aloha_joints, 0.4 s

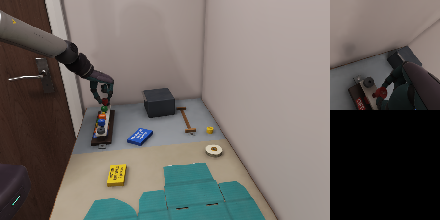R joints -95 29 -20 93 -20 29 47, 209 551 84, 0 0 -100, 68 73 0, 10, tips 15 29 124, 16 63 125, 7 45 63, -10 42 56, -22 42 51. Torso joints 600. Base. Camera 605 -289 483, -16 88 -45, 99 17 -3
[-1.651, 0.510, -0.348, 1.628, -0.345, 0.499, 0.828, 0.10, 0.015, 0.029, 0.124, 0.016, 0.063, 0.125, 0.007, 0.045, 0.063, -0.010, 0.042, 0.056, -0.022, 0.042, 0.051, 0.600, 0.000, 0.000, 0.000]

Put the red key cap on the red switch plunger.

[-1.657, 0.528, -0.355, 1.637, -0.351, 0.479, 0.841, 0.00, 0.017, 0.039, 0.122, 0.017, 0.053, 0.122, 0.007, 0.045, 0.063, -0.010, 0.043, 0.056, -0.021, 0.042, 0.051, 0.600, 0.000, 0.000, 0.000]
